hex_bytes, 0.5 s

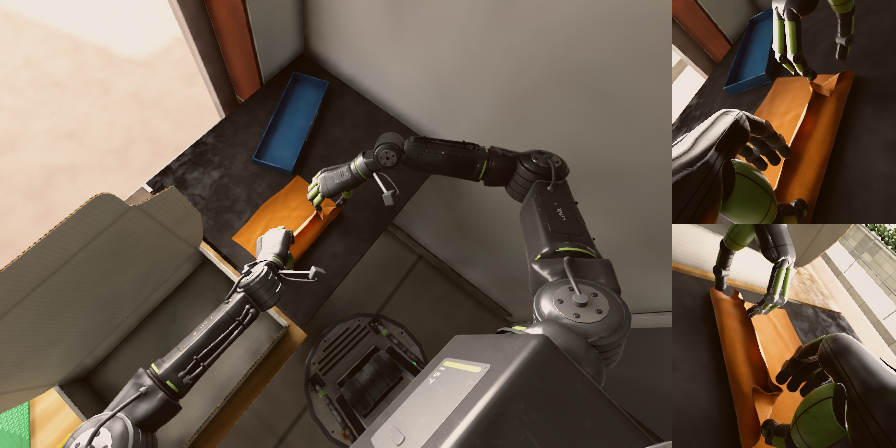R 23 768 325, -14 99 -10, -97 -16 -21, 37, tips 15 21 124, 21 73 125, 4 73 125, -12 74 121, -28 75 109. L -74 774 196, 13 99 5, 9 4 -100, 44, tips 15 -18 124, 21 -76 125, 4 -76 125, -12 -77 122, -28 -79 110. Base. Camera 835, 5 94 33, 100 -5 0

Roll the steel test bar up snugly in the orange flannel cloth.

843785809634781A8F9DF8008008008008008008008008008008008008008008009BD81185792883C3B77C17FD82F8008017D98008007E68018007E78007FF7D9801800800800
